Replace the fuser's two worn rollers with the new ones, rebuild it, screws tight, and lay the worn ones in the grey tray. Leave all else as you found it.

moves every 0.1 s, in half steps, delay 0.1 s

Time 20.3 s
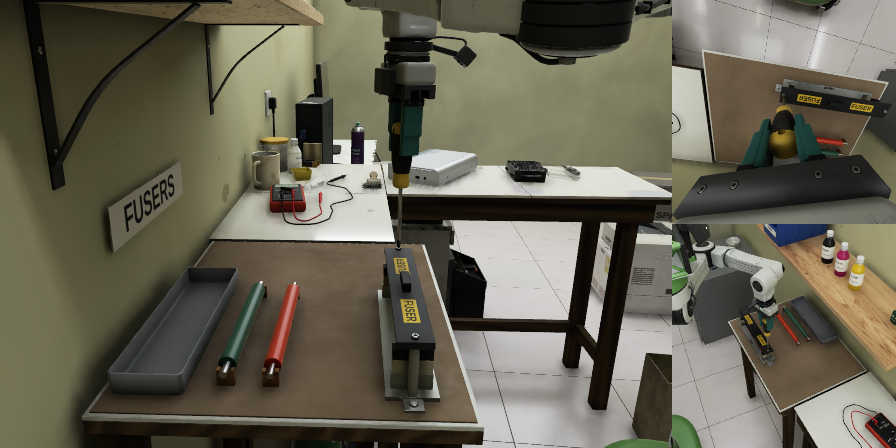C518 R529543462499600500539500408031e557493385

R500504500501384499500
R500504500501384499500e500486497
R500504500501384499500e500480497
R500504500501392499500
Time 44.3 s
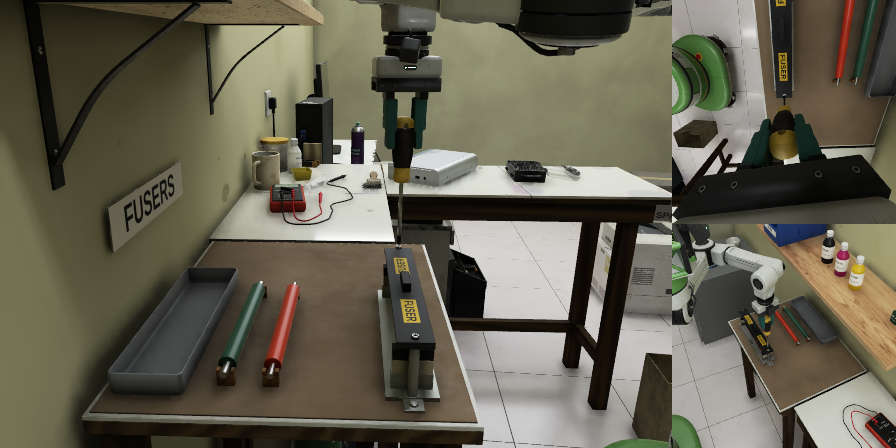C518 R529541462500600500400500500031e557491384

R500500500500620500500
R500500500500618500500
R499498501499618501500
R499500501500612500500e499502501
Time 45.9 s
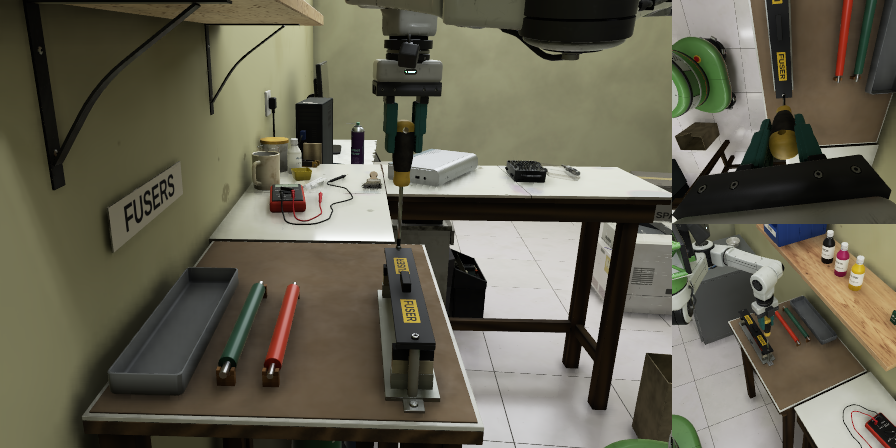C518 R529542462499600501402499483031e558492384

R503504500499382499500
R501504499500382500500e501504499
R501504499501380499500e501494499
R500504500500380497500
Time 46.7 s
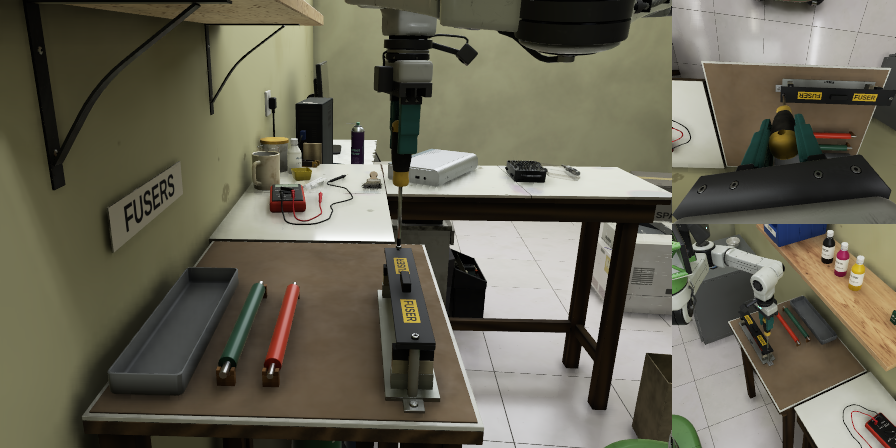C518 R529542462499600500528500404031e557492385

R500502500501382499500
R500502500501380499500e501514501
R501502501501380499500
R501502501500390500500
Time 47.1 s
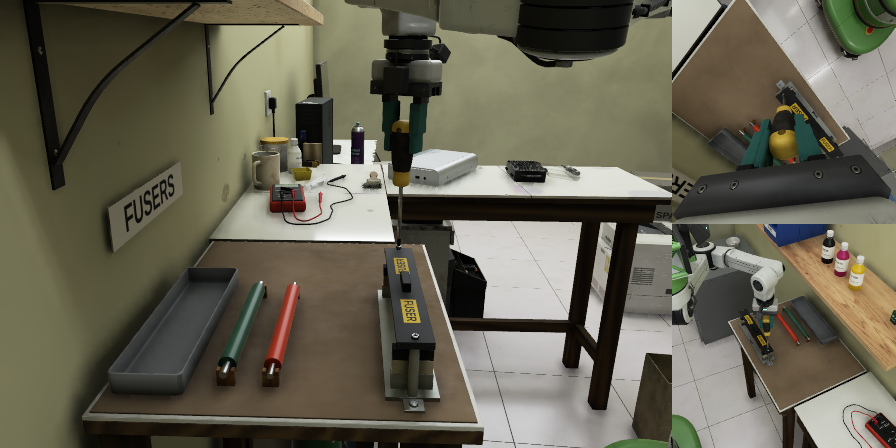C518 R529542462499600500590501457031e557494385

R501502501500428500500
hold
hold
R500502500501498499500
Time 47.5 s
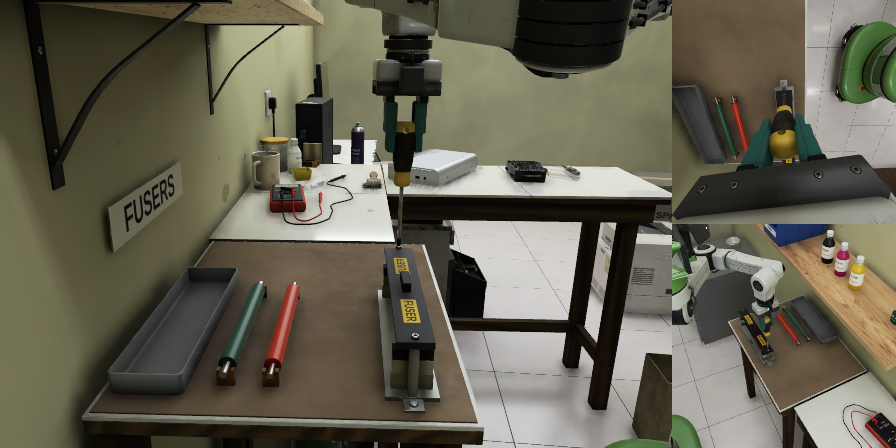C518 R529542462499600499600501508031e557496386

hold
R500500500
R501492501
R501484501e497480497
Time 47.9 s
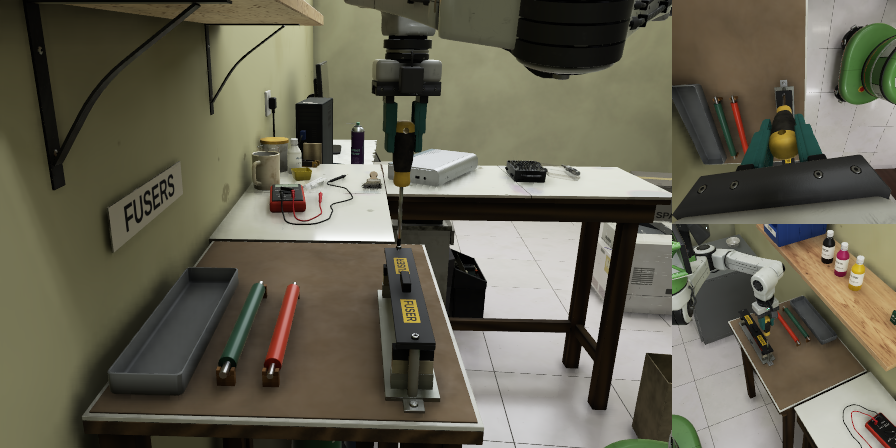C518 R529542462499600500600501508031e557496385

R501480501e496468496
R499480496500508500500e500470494
R499482487500522500500e510480488
R500486473500542500500e523500484
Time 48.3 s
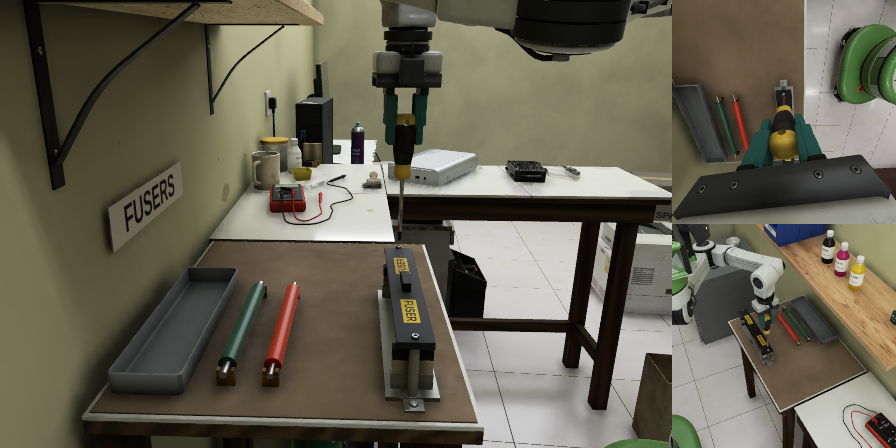C518 R529539462500600500600500506031e557492385

R499490460500560500500e535508479
R496494449500576500500e546500471
R498498439499590499500
R498498436499598499500e555508471
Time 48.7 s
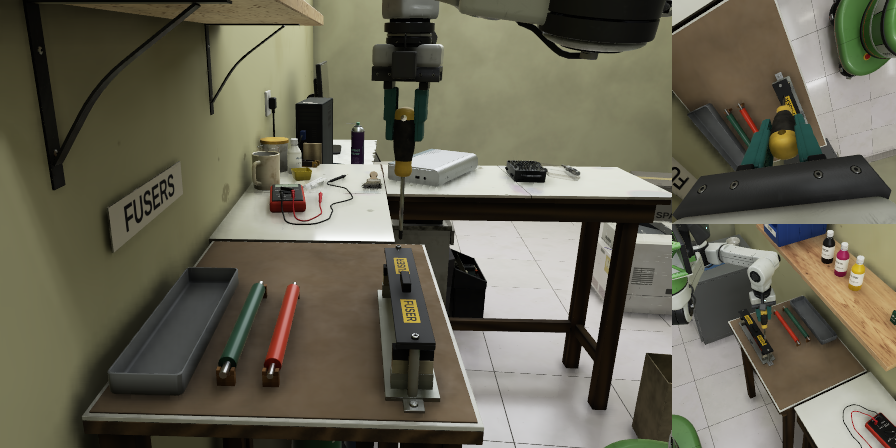C518 R529537454500600500594500466031e564491380

R498498436500598500500
R498500436500598500500
R497500435499600501500
R497500435499602501500
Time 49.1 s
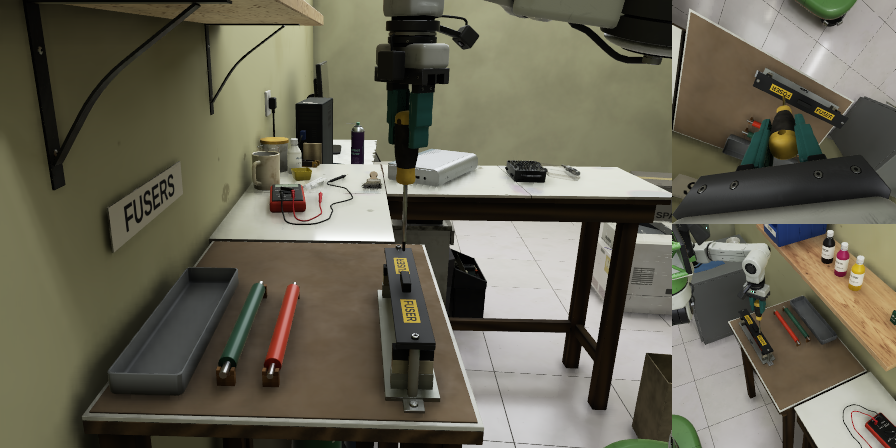C518 R528536441500600500550500414031e576492374

R498498433500602500500e552484482
R497498435499604499500e549482482
R497498435497604500500e544486486
R497500438500602500500e540490490
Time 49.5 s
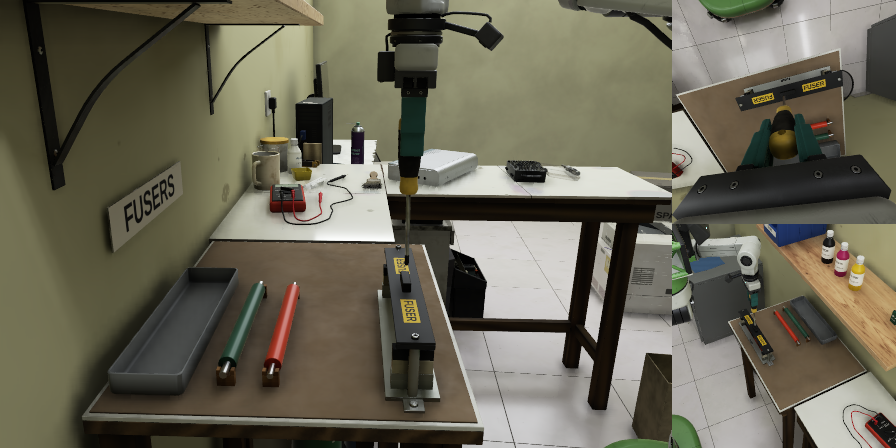C518 R528536427500600500479500402031e587490370

R497498438500602500500e540488490
R497498438500602500500e539492492
R498498439499602501500e537492493
R498500439500602500500e533492494
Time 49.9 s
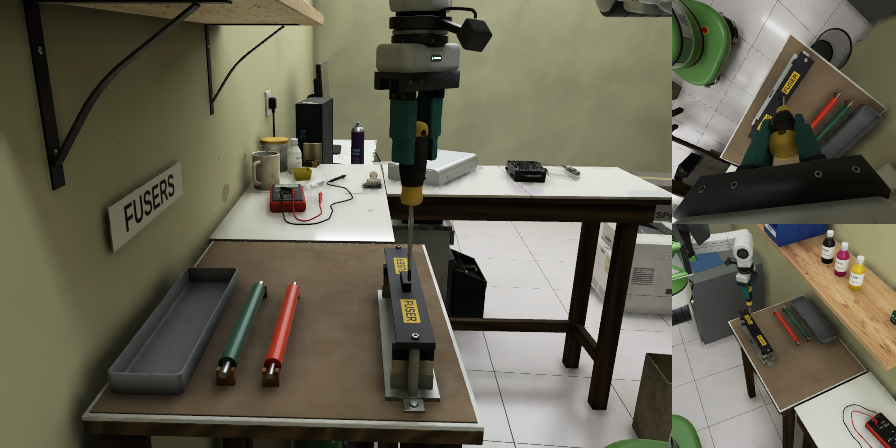C518 R527536414500600500419500441031e595488368

R495500439500602500500e530488494
R495504439500596500500
R497510443499584501500
R499514452499568501500
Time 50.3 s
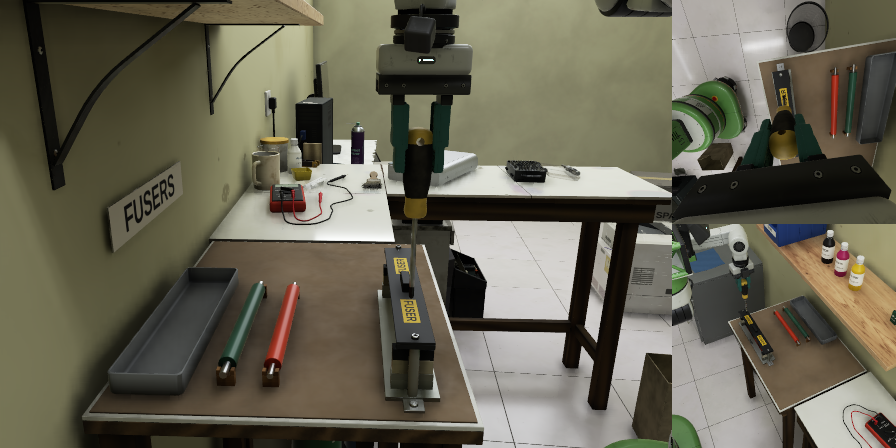C518 R526537401500600500400500509031e601487367

R499514463500548500500
R500512476500530500500
R499506490
R500500497
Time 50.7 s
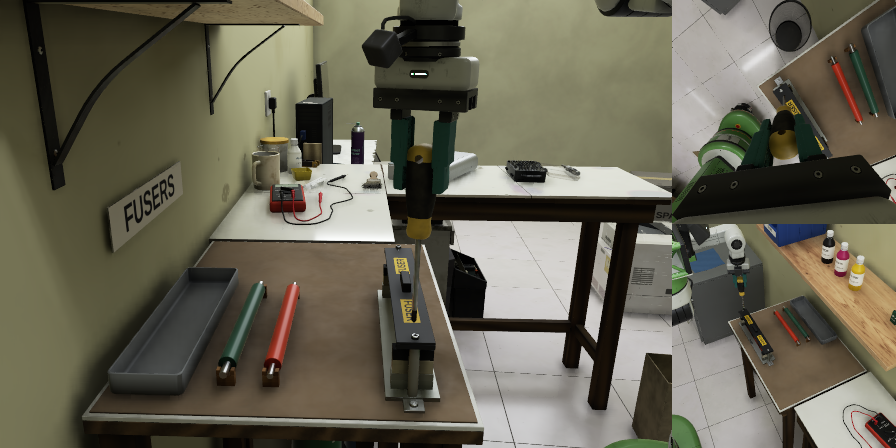C518 R526540392500600500410500545031e604488367

hold
hold
R502504493
R503510486
R502516487
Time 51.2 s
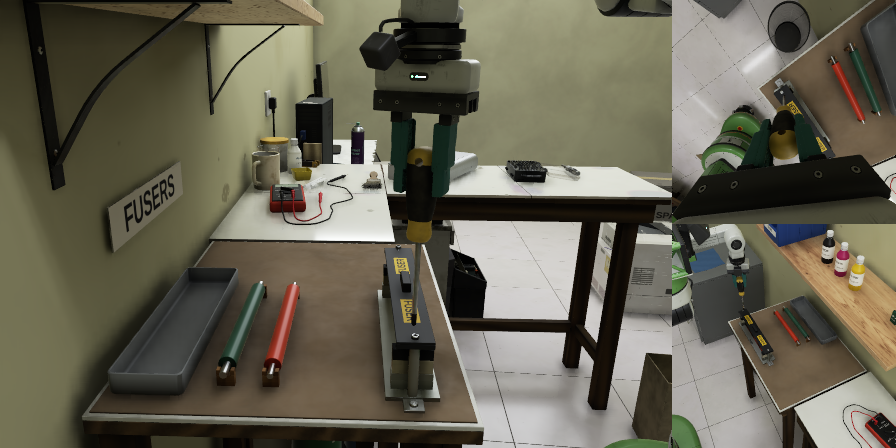C518 R526540391500600500411500546031e604488367

R502516496500492500500
R501510499500454500500e503504500
R500506500500410500500e503506500
R500506500500386500500
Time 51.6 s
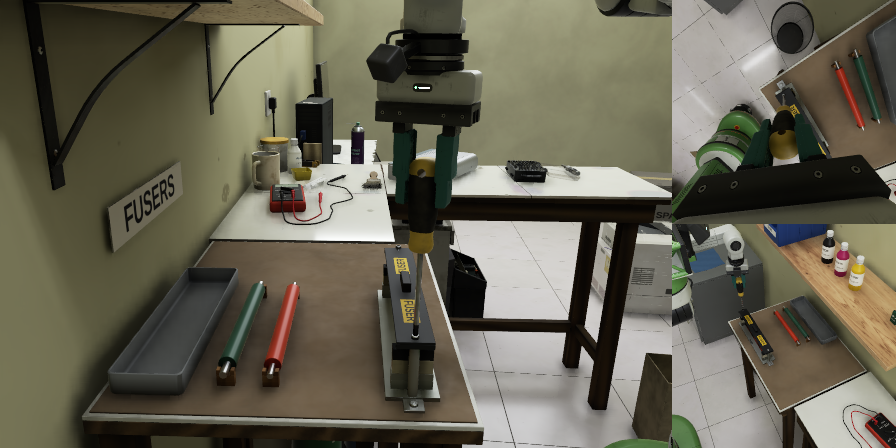C518 R526543390500600500406500534031e605490367

R501506501500382500500
R501504501500382500500e501514501
R500504500500382500500
R500504500500380500500
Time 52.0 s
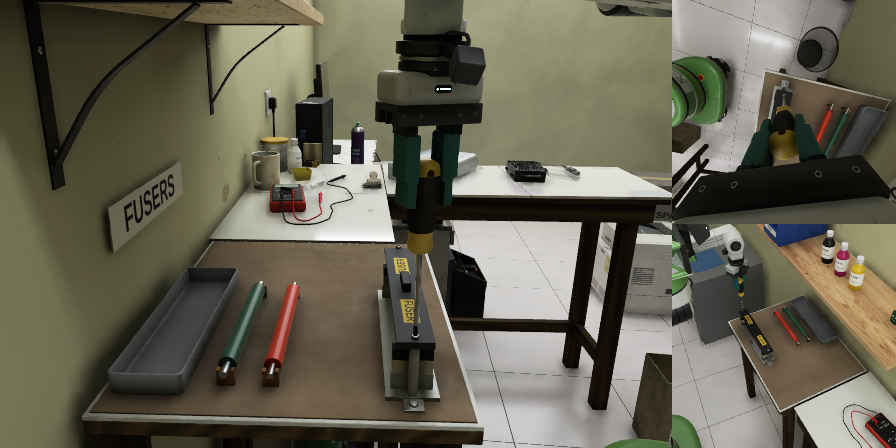C518 R526543390499600500411499454031e605492368

R500504500500380500500e500518503
R501504501500382500500
R501504501500382500500e500516503
R501504501500382500500e501494499
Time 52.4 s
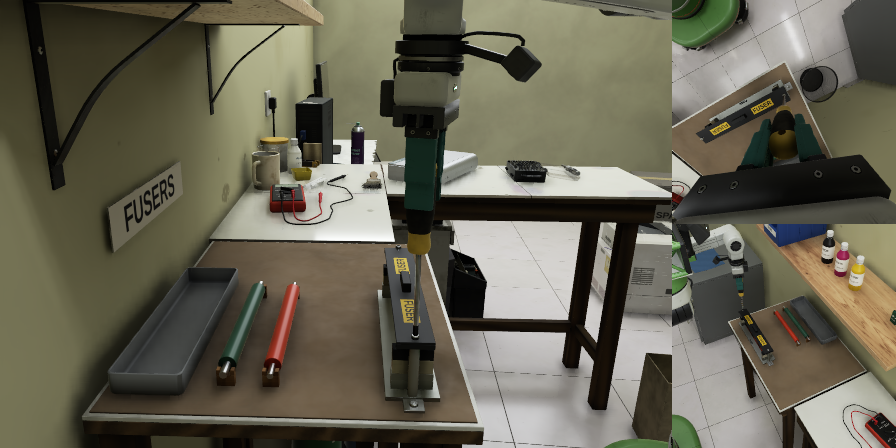C518 R526543390499600500476500403031e605496368

R500504500500380500500e504484496
R500504500500380500500
R500504500500382500500e501514501
R500504500500382500500
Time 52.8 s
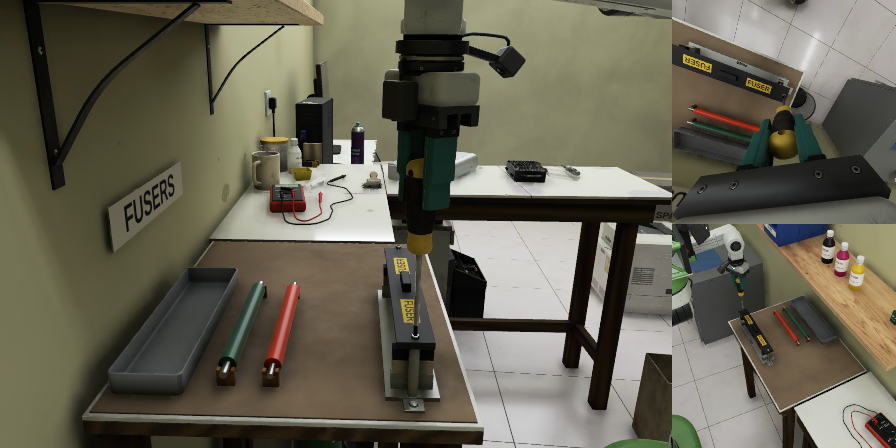C518 R526543390499600499557500418031e605495368

R500504500501382501500e500498500
R500504500501380501500e503484497
R500504500501380501500
R501504501500382500500e501510501
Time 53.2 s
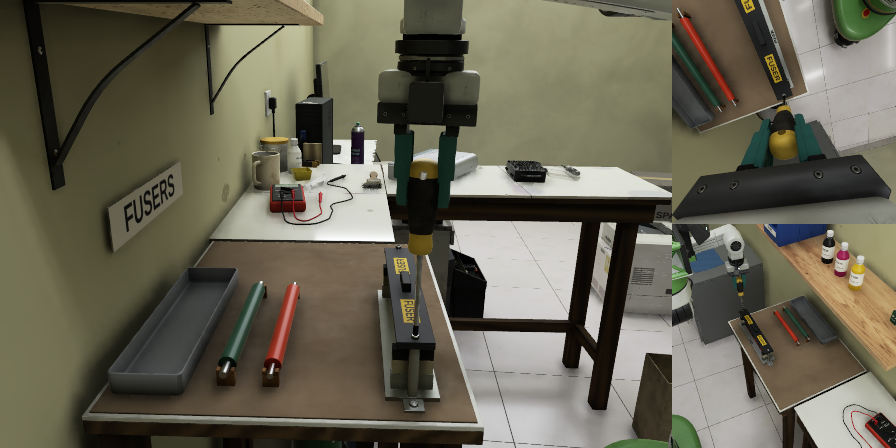C518 R526543390499600500599501488031e605495368

R500504500500382500500
R500504500500382500500e500518503
R500504500500388500500
R501504501500428500500
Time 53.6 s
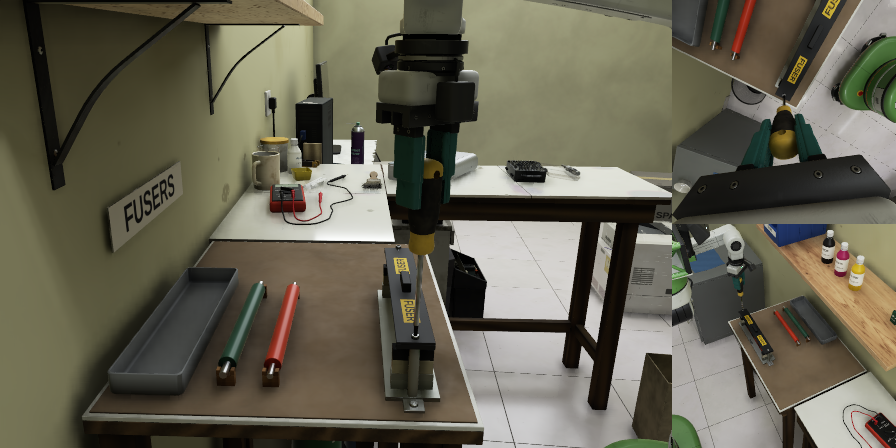C518 R526543390500600500575500567031e605497369

R501504501500472500500
R500504500500494500500
hold
hold
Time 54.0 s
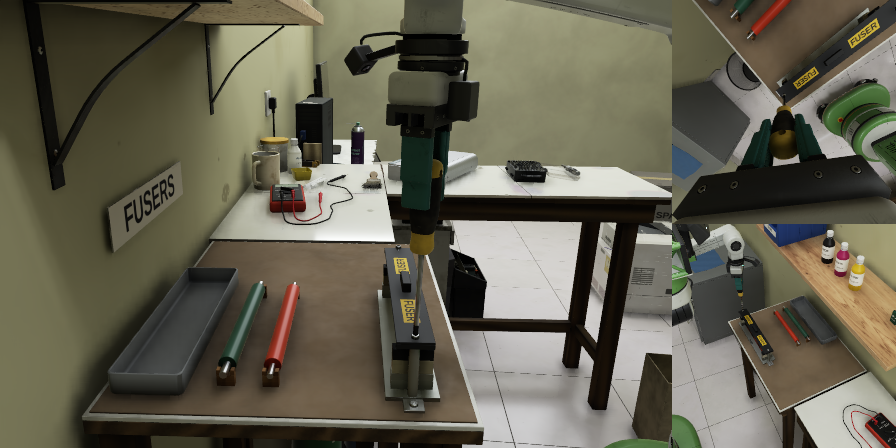C518 R526543390500600500550501587031e605499369

R501496501
R501490501500508500500
R500488500500548500500e502482496
R500492500500592500500e503474494
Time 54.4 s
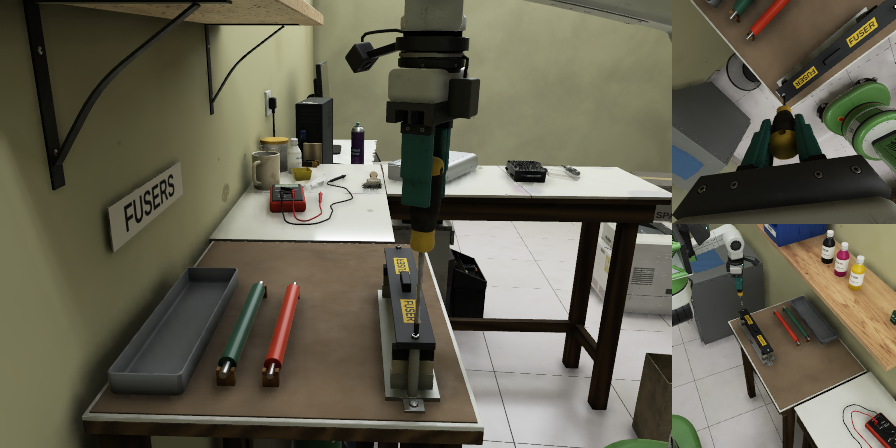C518 R526542390500600500554500584031e605499369

R500498500500614500500e502478496
R501500501500618500500
R500500500500618500500
R500498500500618500500e499484499
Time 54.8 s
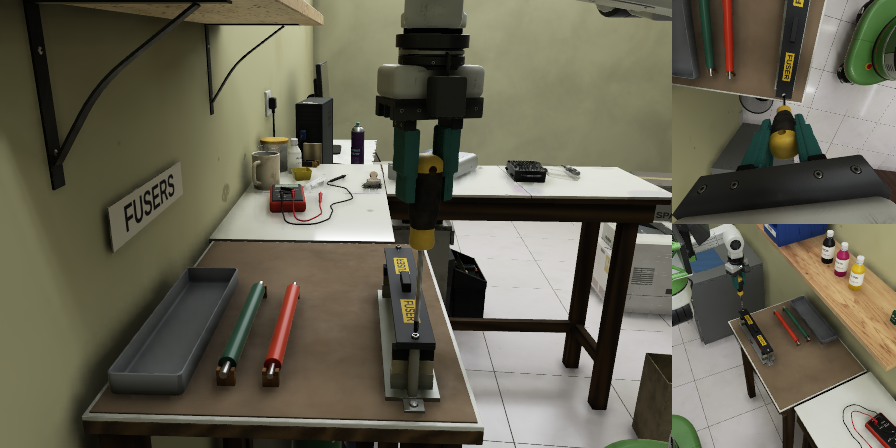C518 R526541390499600500598501519031e605495368

R500498500499618499500
R501498501499618499500e500482497
R501500501500618500500
R500498500500620500500e503484497
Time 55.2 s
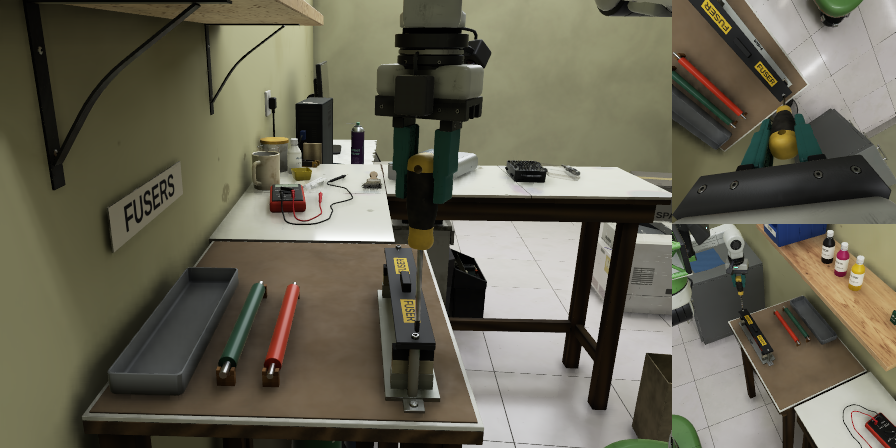C518 R526541390500600500579500439031e605492368

R500498500500620500500
R500498500500618500500e501488499
R500500500500618500500
R501500499499618501500e501484499
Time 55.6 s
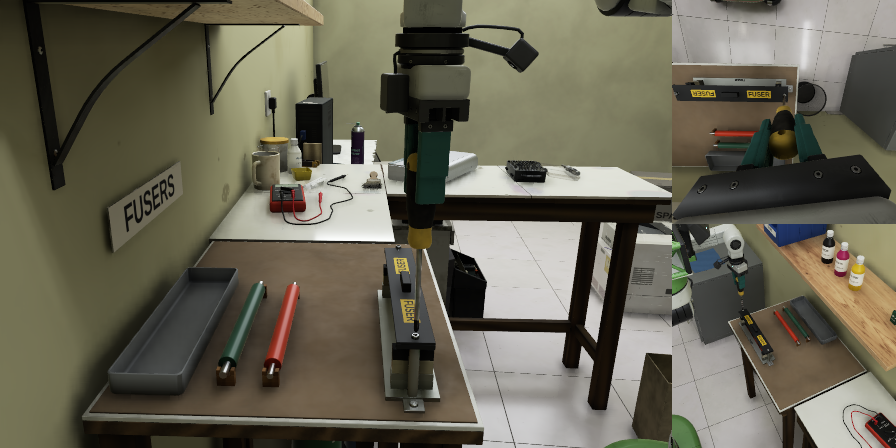C518 R526541390500600500505500400031e605489367

R501500499499620501500
R501498499499620499500
R499498501499618499500e499488499
R499498501500618500500
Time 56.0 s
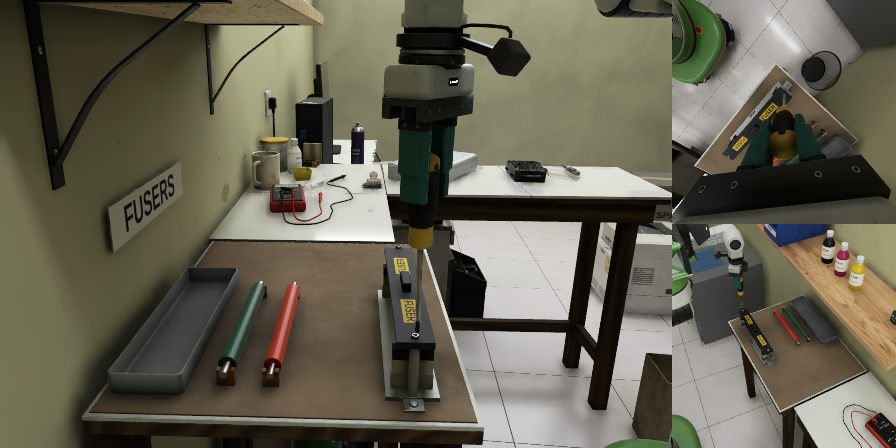C518 R526541390500600500428500431031e606487367

R500498500500620500500
R501498499500620500500e500490500
R500500500500618500500
R500500500500610500500
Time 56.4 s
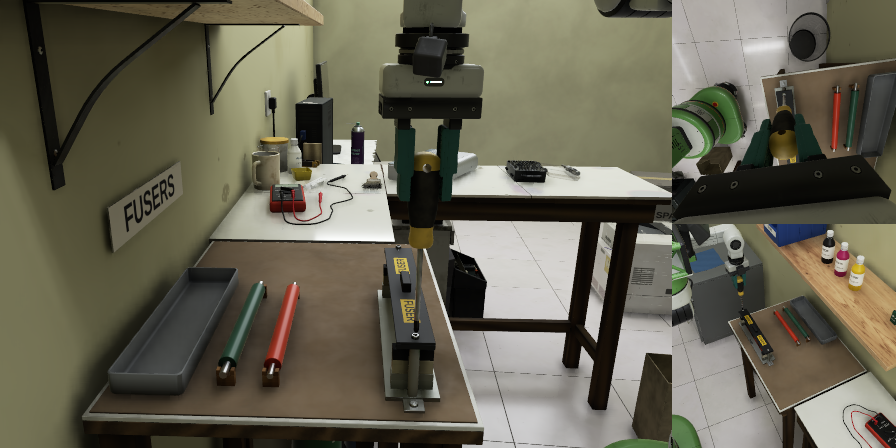C518 R526541390500600500400500509031e605485367

R500508500500572500500
R500512500500520500500
R500510500500458500500e500502500
R501504501500410500500e500500500
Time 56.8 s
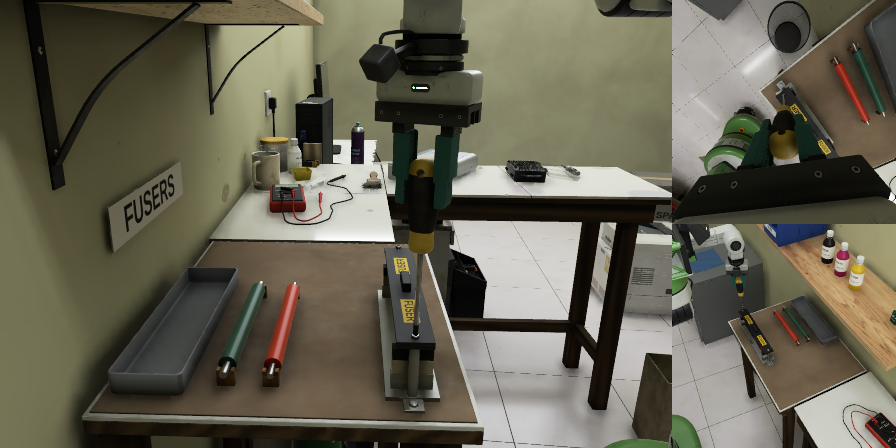C518 R526543390500600500411500545031e605486367

R501504501500386500500
R500504500500380500500
R500504500500378500500e499512501
R500504500500378500500
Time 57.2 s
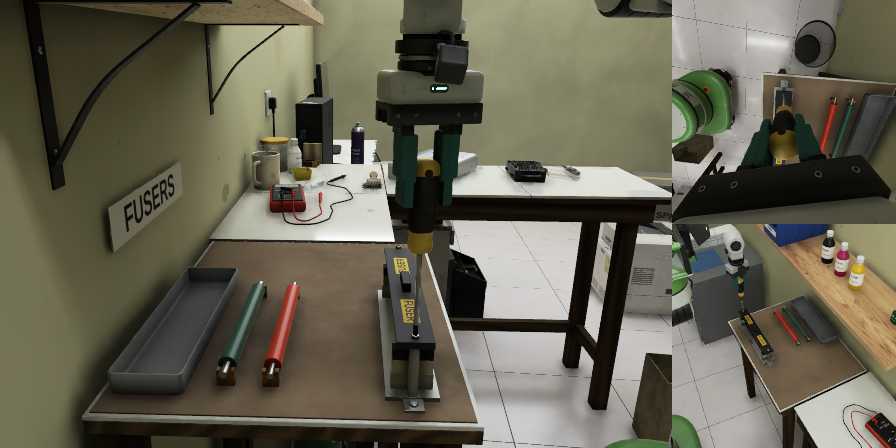C518 R526543390500600500405500468031e605487367

R503504500500378500500e501512501
R503504500500380500500
R500504500500380500500e503510500
R500504500500380500500
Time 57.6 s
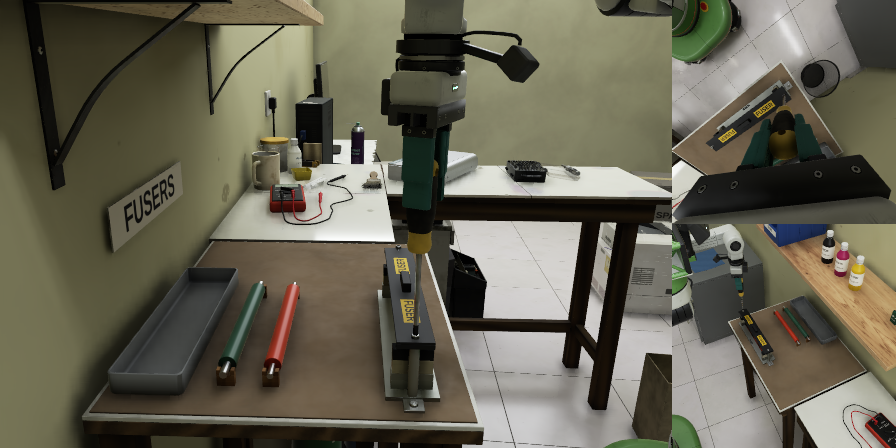C518 R526543390499600500462499407031e606489367

R500504500500378500500
R501504501500378500500e501514501
R500504500500378500500
R500504500500380500500
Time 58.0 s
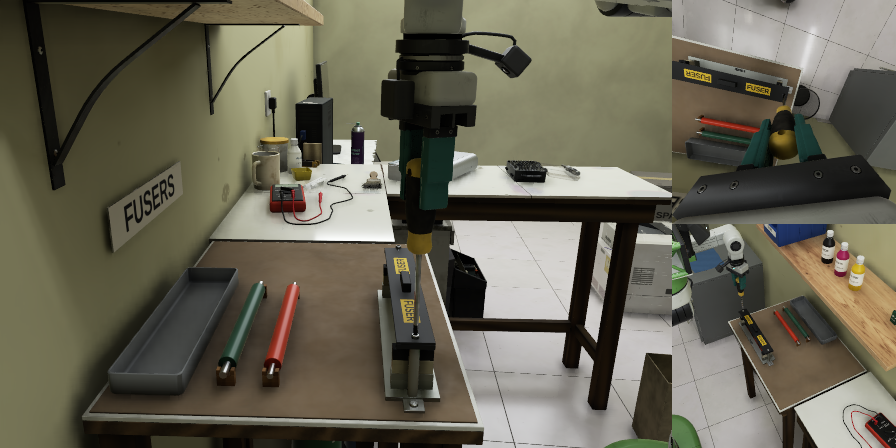C518 R526543390499600499546500411031e605492368

R500504500500380500500e501516501
R501504501501380501500
R500504500501378501500e498520504
R500504500501378499500e500518503
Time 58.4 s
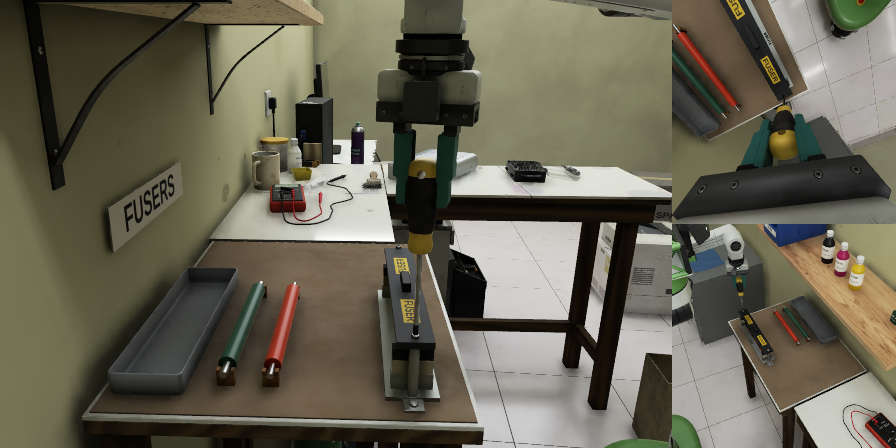C518 R526543390499600499597501476031e605495368

R500504500500380500500e503490497
R501504501500380500500e503488497
R501504501501378501500e503500500
R500504500500386500500
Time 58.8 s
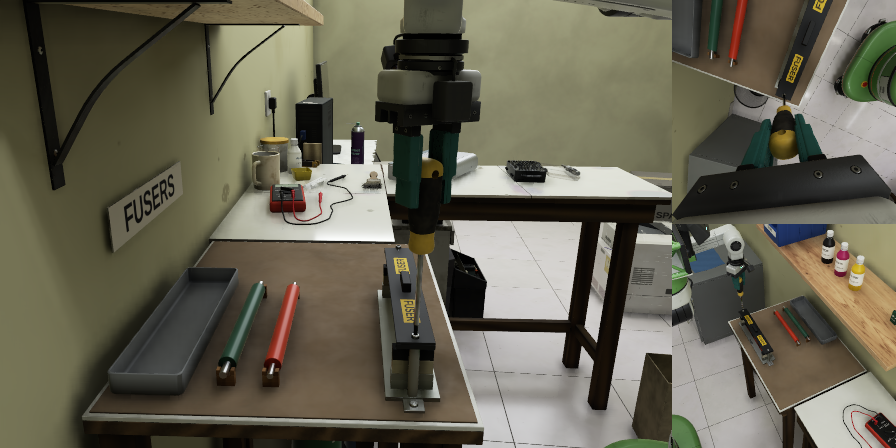C518 R526543390499600499582501558031e605495368

R500504500500426500500
hold
hold
hold
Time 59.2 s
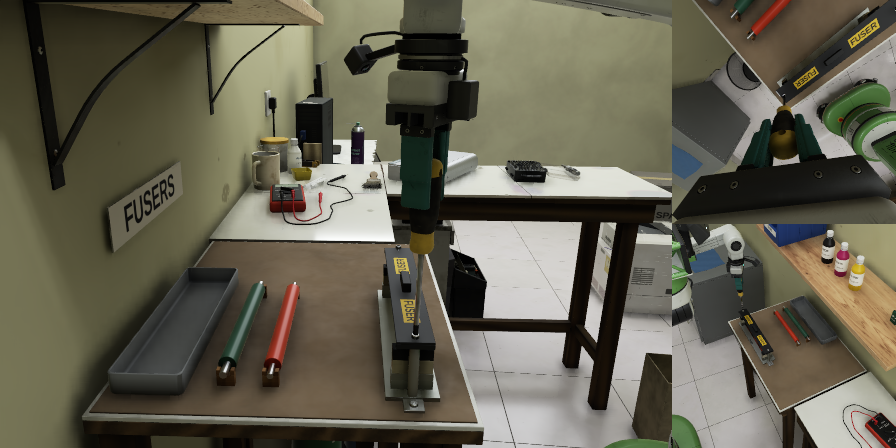C518 R526543390500600499550501587031e605496368

R500496500
R500490500500506500500
R501488501500546500500e500484497
R501492501500590500500e504480496
R500498500500614500500e503484497
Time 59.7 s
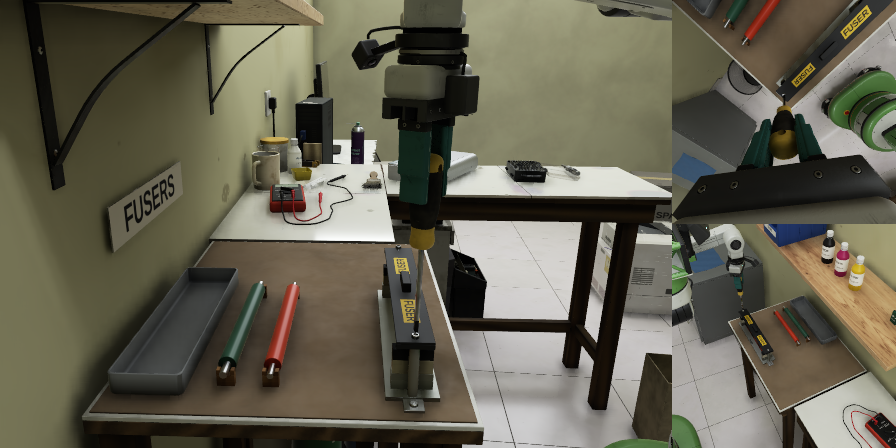C518 R526541390500600499568501574031e605495368

R500498500500618500500
R501500501499618499500e499488499
R501500501499618499500
R500498500500620500500e499484499
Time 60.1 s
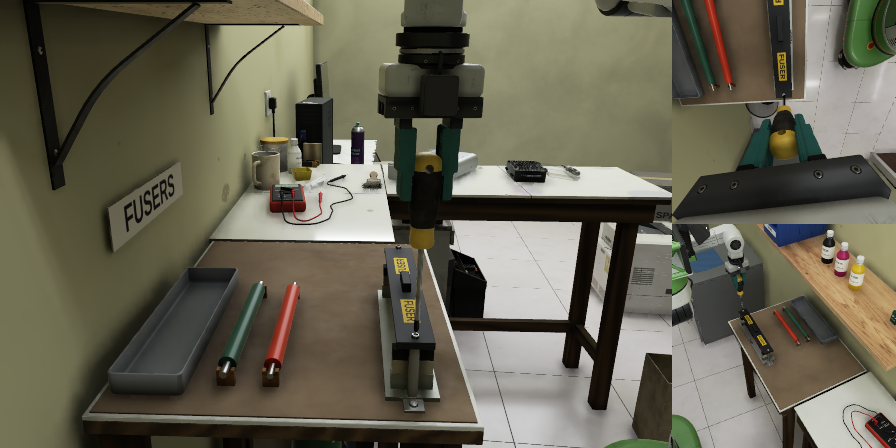C518 R526541390500600499600500498031e605492368

R500498500500620500500
R501498499500618500500e501486499
R500500500500618500500
R500498500500618500500e501488499
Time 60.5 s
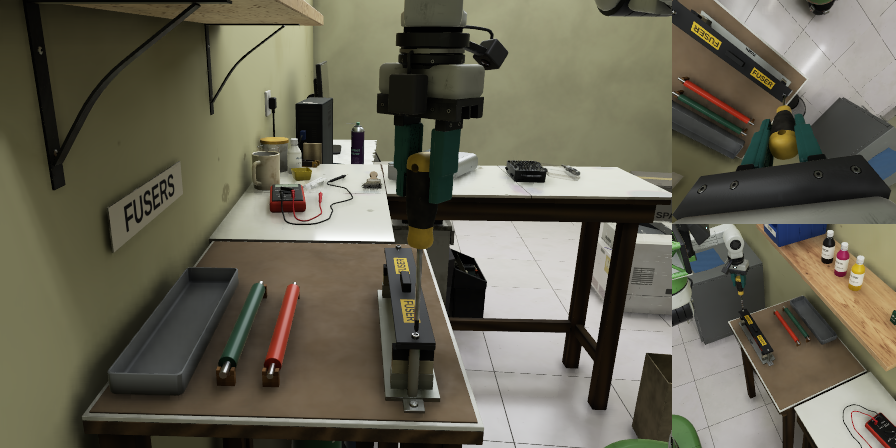C518 R526541390499600500564500423031e605490367

R500500500499618499500
R501498499497618500500e501488499
R501500499500620500500
R500498500500620500500e501488499
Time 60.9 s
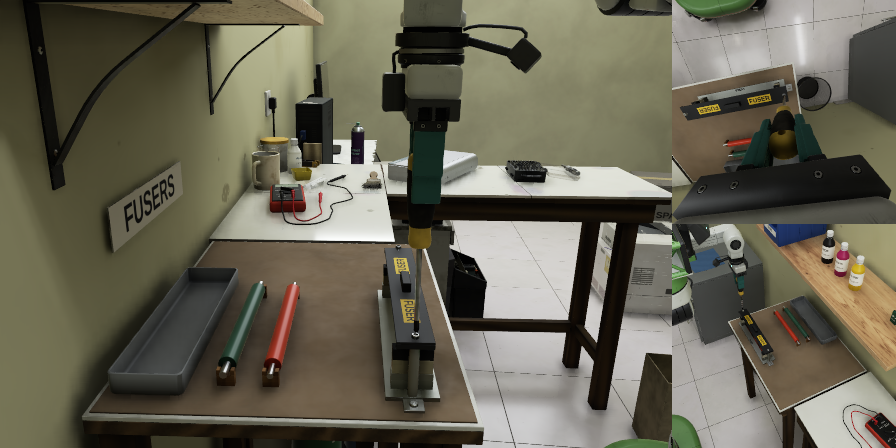C518 R526541390500600499484499401031e605488367

R500500500500620500500
R500498500499618501500e497488500
R500498500500618500500
R500498500499618499500e501492499
